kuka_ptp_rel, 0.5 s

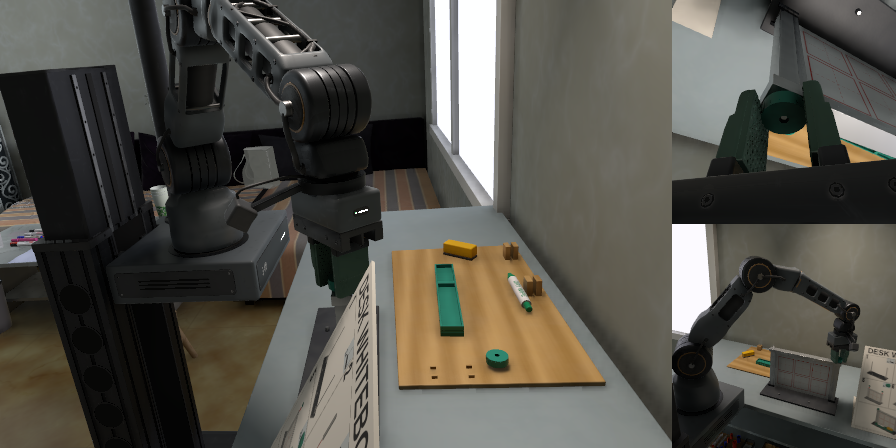R joints 52 32 85 0 63 -92, 375 -404 210, 0 0 -100, -64 77 0, 29. Torso joints 526. Base. Camera 444 -902 446, -13 94 -33, 99 11 -9

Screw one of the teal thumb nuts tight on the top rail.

PTP_REL {A1 -0.03, A2 0.07, A3 -0.10, A4 -0.04, A5 0.18, A6 22.56}
GRIP(0.0)
